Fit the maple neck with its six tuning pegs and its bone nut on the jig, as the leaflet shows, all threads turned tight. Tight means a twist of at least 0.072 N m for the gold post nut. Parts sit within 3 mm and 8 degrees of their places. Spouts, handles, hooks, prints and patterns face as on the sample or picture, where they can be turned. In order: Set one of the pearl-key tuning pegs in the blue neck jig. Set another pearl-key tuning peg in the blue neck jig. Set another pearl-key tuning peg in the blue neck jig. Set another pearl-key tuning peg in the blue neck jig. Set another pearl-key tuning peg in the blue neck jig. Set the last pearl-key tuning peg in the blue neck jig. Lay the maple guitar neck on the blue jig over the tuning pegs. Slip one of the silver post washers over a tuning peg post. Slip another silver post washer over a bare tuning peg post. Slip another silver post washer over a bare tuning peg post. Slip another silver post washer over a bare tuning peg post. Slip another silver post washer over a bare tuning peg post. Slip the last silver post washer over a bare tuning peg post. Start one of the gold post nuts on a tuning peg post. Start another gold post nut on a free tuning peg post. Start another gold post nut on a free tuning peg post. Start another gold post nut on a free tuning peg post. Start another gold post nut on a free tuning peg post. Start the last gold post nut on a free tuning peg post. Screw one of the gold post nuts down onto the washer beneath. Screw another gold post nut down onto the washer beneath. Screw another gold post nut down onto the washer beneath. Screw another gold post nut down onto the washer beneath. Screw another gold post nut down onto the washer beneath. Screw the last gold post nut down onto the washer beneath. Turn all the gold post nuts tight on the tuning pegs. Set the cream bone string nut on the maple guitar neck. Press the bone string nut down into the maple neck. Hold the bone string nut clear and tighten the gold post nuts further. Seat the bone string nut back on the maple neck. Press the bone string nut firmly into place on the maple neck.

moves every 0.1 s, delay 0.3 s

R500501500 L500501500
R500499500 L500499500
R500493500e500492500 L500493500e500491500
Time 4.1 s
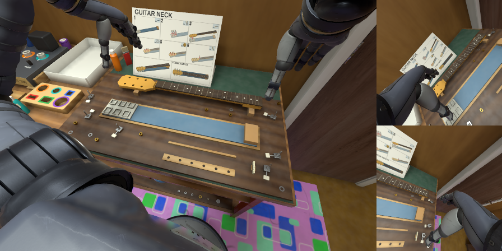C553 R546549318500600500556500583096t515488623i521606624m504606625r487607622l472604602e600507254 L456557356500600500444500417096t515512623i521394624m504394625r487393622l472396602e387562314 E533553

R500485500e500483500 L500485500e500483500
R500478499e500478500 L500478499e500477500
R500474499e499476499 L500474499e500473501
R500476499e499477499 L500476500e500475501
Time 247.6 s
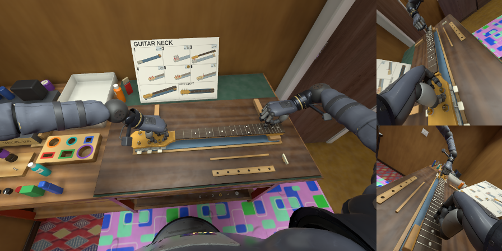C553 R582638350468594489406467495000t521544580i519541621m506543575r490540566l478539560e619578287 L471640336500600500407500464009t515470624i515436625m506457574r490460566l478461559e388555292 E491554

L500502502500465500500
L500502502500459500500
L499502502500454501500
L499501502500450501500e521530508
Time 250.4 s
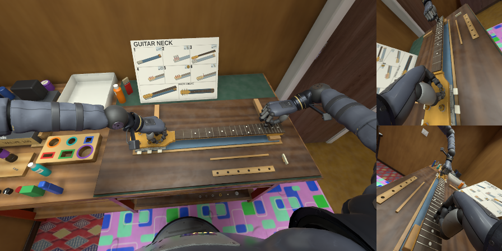C553 R582637350468594489406467495000t521544580i519540621m506543575r490540566l478539560e619578287 L471639336500600500408500461001t516464624i516442625m506455563r490459556l478458551e389553293 E491554

Ri500501500 L502502500499540500500
L502502500500544500500
Ri499502501 L501502500500547500500
Ri499502501 L501502500499550500500e540505524
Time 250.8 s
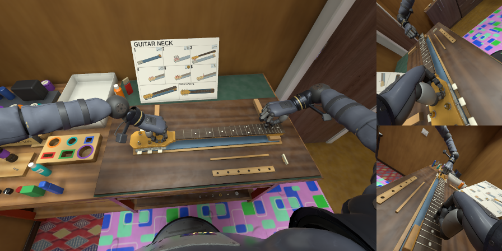C553 R582638350468594489406467495000t521544580i519540621m506543575r490540566l478539560e619578287 L471640336500600500401500515001t516464624i516442625m506455563r490457555l478458551e393566294 E491554

L501502500499552500500
L502502500500553501500
L501502499500554501500e545495519
Ri499502501 L501502499500555501500
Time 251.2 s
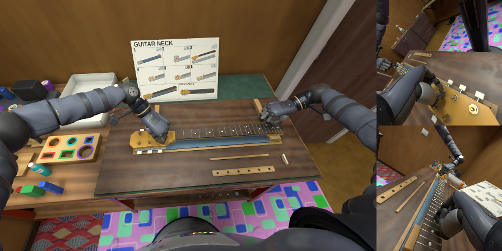C553 R582638350468594489406467495000t521544580i519540621m506543575r490540566l478539560e619578287 L471640336501600500428500569001t516464624i516442625m506455563r490457555l478458551e409569302 E491554

L501502500500555501500e539488513
Ri499503501 L500502500500548501500
L500502500500537501500t498488496
L500502500500523501500t499494498i501505498
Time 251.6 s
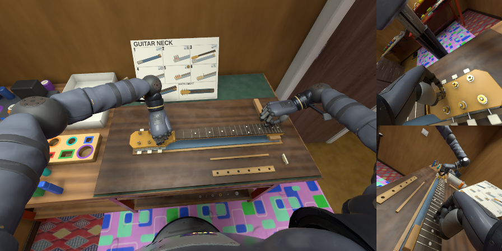C553 R582638350468594489406467495000t521544580i519540621m506543575r490540566l478539560e619578286 L471640336501600501508499600001t517464624i516442625m506455563r490457555l478458551e426565309 E491554

Lt500501500i500499500
Lt500502500i500498500
Ri499502501 Lt500503500i499497500
Ri499501501 Lt500503500i500497500
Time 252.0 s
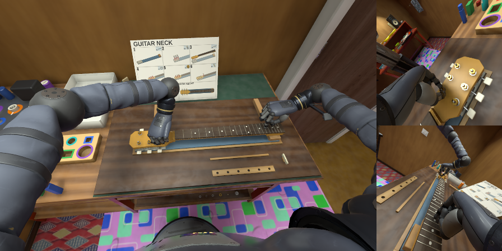C553 R582638350468594489406467495000t521544580i518541621m506543575r490540566l478539560e619578286 L471640336501600500543499590001t517464624i516441625m506455563r490457555l478458551e431564310 E491554

hold
Ri499501500 Lt500503500i500498500
L500501501500493500500e500498501
Ri499502500 L500501501500481500500i499498500
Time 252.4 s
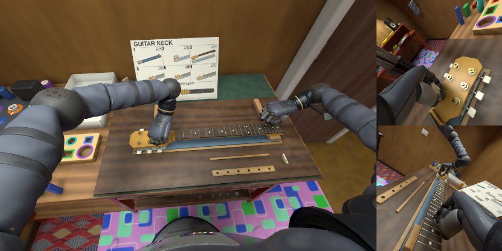C553 R582638350468594489406467495000t521544580i519541621m506543575r490540566l478539560e619578287 L471640336500600500543500590005t517467624i516439625m506455563r490457555l478458551e431564310 E491554

Ri499502501 L500502501500465500500t499502500i499499500m500500501r500501501l500500501
Ri499501501 L500502500500452500500m500501505r500502504l500501504e473508493
L499502501500444500500m500501504l500501503
Ri499500500 L499502501500442500500i500500501e455504485
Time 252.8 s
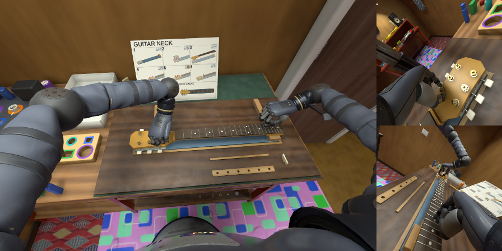C553 R582638350468594489406467495000t521544580i518541621m506543575r490540566l478539560e619578287 L471640336500600500517499599009t516470624i515436625m506455563r490457556l478458551e427565309 E491554

L499501501500442500500m500500502r500500502l500500502
L500501501500443499500t500500501m500500502e451499477
L500502501500445499500m500500504r500501503l501501503
L500503501500448499500e460493476
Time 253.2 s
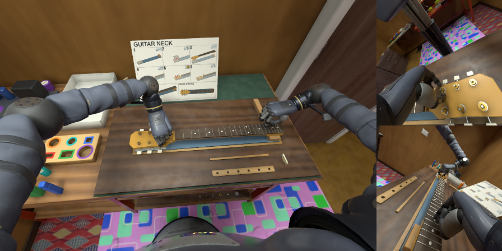C553 R582638350468594489406467495000t521544580i519540621m506543575r490540566l478539560e619578287 L471640336499600500447499585010t515470624i515435625m506456566r490459559l478459554e410567304 E491554

Ri499502501 L500503500501451499500i499499500r500500502
L500503501501455500500m500500502r500500502l500500502
L500502501500461500500t500501500m500500502r500500502e486476493
L500502501500469500500m500500502r500500502e494469500
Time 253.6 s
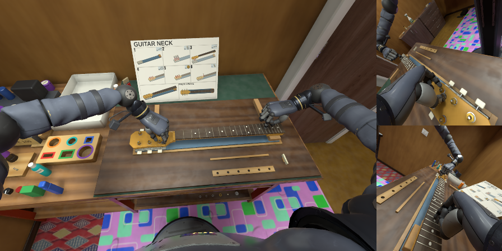C553 R582638350468594489406467495000t521544580i519540621m506543575r490540566l478539560e619578287 L471640336499600500402500522009t515470625i516437625m506456570r490460562l478460557e393564294 E491554

L500503500501475500500i499498500m500500502r500500502l501500501
L500503499500477500500m500500502e498490499
L501503499500476500500t501500500e491511491
L500503500500474500500l500501500e488530485
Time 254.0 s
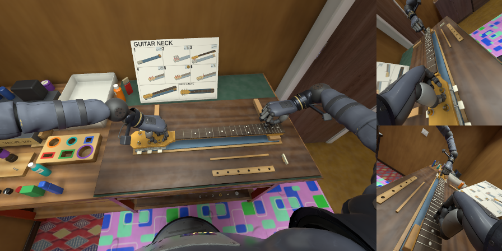C553 R582637350468594489406467495000t521544580i519540621m506543575r490540566l478539560e619578287 L471639336500600500405500469010t515471625i515436625m506457572r490459565l478460559e390552293 E491554

Ri499502501 L499502501500473500500e490538483
L499503501500467501500e495543484
L499503502500458501500
Ri499503501 L499502502500450501500
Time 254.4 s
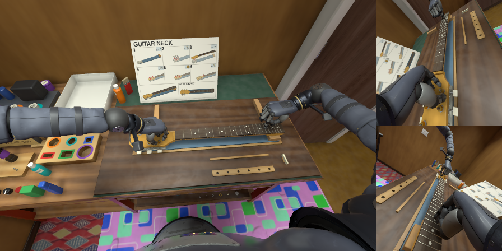C553 R582638350468594489406467495000t521544580i519541621m506543575r490540566l478539560e619578287 L471640336500600500422500438010t514471625i515435625m506457574r490459566l479461559e386562288 E491554

Ri499504501 L499502502500445501500
L499502501501443501500e535532514
L500502500500442501500e543525520
L500502500500447501500t500494500i501504500e543520519
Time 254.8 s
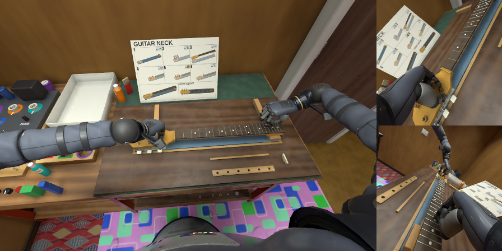C553 R582638350468594489406467495000t521544580i519541621m506543575r490540566l478539560e619578287 L471640336500600499484499401010t515471625i515435625m506457574r490460566l479461559e391579287 E491554

L500502500500459501500
Ri499502501 L500503500499474501500i501505500
L500503500499489501500t500498499i500502499
Ri499501501 L499503500499505501500t501493498i501506498m500500499r500500499l500500499
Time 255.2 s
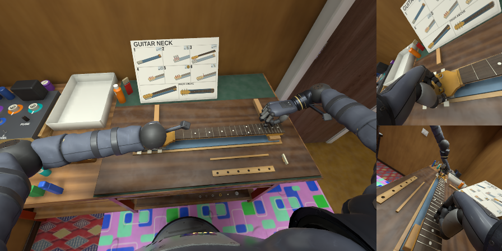C553 R582638350468594489406467495000t521544580i518542621m506543575r490540566l478539560e619578287 L471640336501600501550500413007t515468625i515437625m506457574r490460566l479461559e406588293 E491554

Ri499500500 L499503500500519501500t501488496i501510497m500500497r500500497l501500497e485489498
Ri500499500 L499503501500533501500t501487496i501512497
L500503501499547500500m500500497r500500497l501499497
L500503501499555500500m500500497r500500497l501499497e458472484
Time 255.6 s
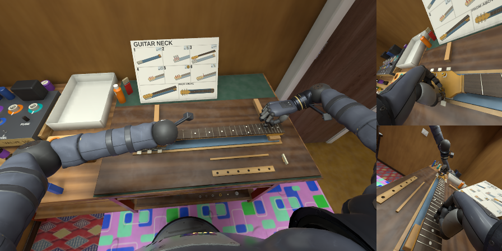C553 R582638350468594489406467495000t521544580i518541621m506543575r490540566l478539560e619578287 L471640336501600500557500418002t515465624i516440625m506457573r490460565l479461559e406588293 E491554

L500503500500557500500m500500497
Ri500501500 L501503500500555500500m500500497r500500497l500500498e470468488
L501504500499552500500
Ri499502501 L500504500499546499500t500489497i502509497m500500497r500499497l500500498
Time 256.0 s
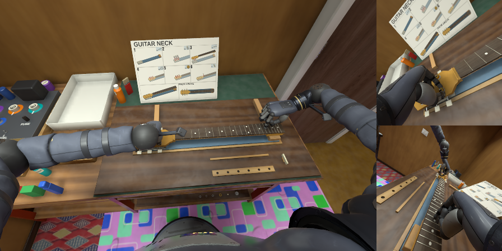C553 R582638350468594489406467495000t521544580i519540621m506543575r490540566l478539560e619578287 L471640336499600500492500400000t516465624i516442625m507456569r490460561l479460555e391577288 E491554

L500503500499537499500i502508497m500500497l500499498e499463510
L501503500499530499500m500500497
L501503500499527500500t500490497i501508497m500499498r499499498l500499499
L500503501500526500500i501507498m500499498l500499499
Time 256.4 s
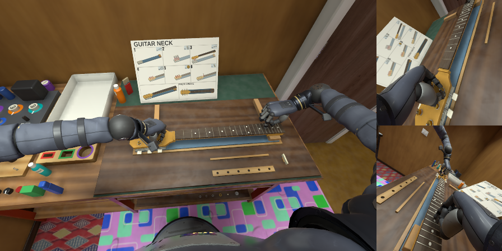C553 R582638350468594489406467495000t521544580i519540621m506543575r490540566l478539560e619578287 L471640336499600500429500430000t516465624i516442625m507456566r490459558l479460552e386562288 E491554

Ri499502501 L501503502500525500500i501508497r499499499e503507502
L501503501500525499500i501509497r500499499e500526496
Ri499503501 L501503501499530499500t499489496i501508497e504536496
L501503501499538500500t499488496i501509497
